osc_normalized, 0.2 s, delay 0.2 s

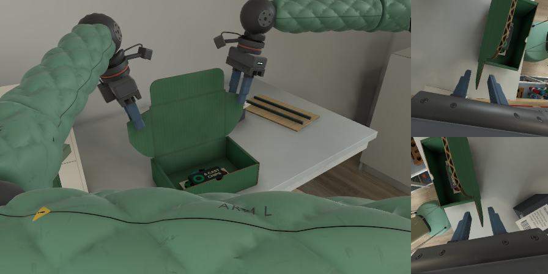R 793 -91 189, 6 25 -97, 96 -29 -2, 36. L 873 180 190, -9 -24 -97, -96 28 2, 36. Base. Camera 270 556 567, 60 -61 -52, -71 -70 0

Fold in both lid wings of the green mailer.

[-0.005, -0.002, -0.002, 0.000, 0.000, 0.000, 1.00, 0.001, 0.001, -0.003, 0.000, 0.000, 0.000, 0.99, 0.000, 0.000, 0.000]
